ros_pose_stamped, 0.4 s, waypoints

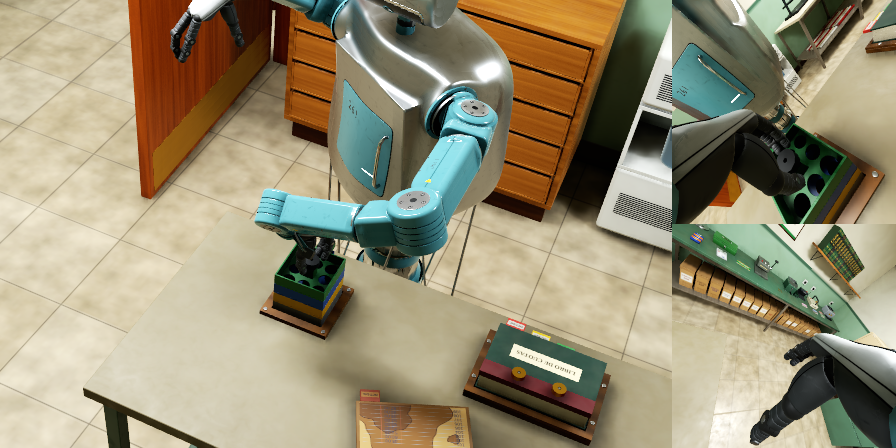R 470 -51 516, 0 0 -100, 100 0 0, 96, tips 15 -12 123, 21 106 124, 4 106 125. L 357 191 128, 0 1 -100, 94 35 0, 43, tips 15 -18 125, 22 -76 126, 4 -76 125. Base. Camera 1111 1349 1530, -41 -60 -68, -86 50 9
right_pose: {position: {x: 0.4700, y: -0.0512, z: 0.5160}, orientation: {x: -0.707, y: -0.708, z: 0.001, w: 0.002}}
right_gripper: {position: 0.0960}
right_thumb: {thumb_x: 0.0150, thumb_y: -0.0120, thumb_z: 0.1231}
right_index: {index_x: 0.0212, index_y: 0.1056, index_z: 0.1243}
right_middle: {middle_x: 0.0040, middle_y: 0.1063, middle_z: 0.1253}
left_pose: {position: {x: 0.3574, y: 0.1911, z: 0.1279}, orientation: {x: -0.571, y: -0.821, z: -0.003, w: 0.003}}
left_gripper: {position: 0.0432}
left_thumb: {thumb_x: 0.0155, thumb_y: -0.0176, thumb_z: 0.1247}
left_index: {index_x: 0.0215, index_y: -0.0761, index_z: 0.1257}
left_middle: {middle_x: 0.0041, middle_y: -0.0755, middle_z: 0.1252}
base: {forward: 0.0000, left: 0.0000, turn_left: 0.000}

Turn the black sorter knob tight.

right_pose: {position: {x: 0.4698, y: -0.0510, z: 0.5172}, orientation: {x: -0.707, y: -0.707, z: 0.000, w: 0.000}}
left_pose: {position: {x: 0.3572, y: 0.1912, z: 0.1286}, orientation: {x: -0.162, y: -0.987, z: -0.004, w: 0.001}}
left_gripper: {position: 0.0439}
left_thumb: {thumb_x: 0.0153, thumb_y: -0.0176, thumb_z: 0.1247}
left_index: {index_x: 0.0208, index_y: -0.0769, index_z: 0.1256}
left_middle: {middle_x: 0.0041, middle_y: -0.0751, middle_z: 0.1251}
base: {forward: 0.0000, left: -0.0005, turn_left: 0.000}
